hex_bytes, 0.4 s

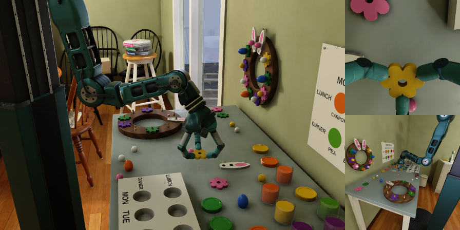R 75 480 862, 0 100 0, -89 0 45, 39, tips 0 -28 136, 24 14 136, -24 14 136. Base. Camera 521, -1 37 93, 100 2 0

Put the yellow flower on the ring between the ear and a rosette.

5AFA8A5DC7FB7F8762D6D800800800800800800800800800800800800
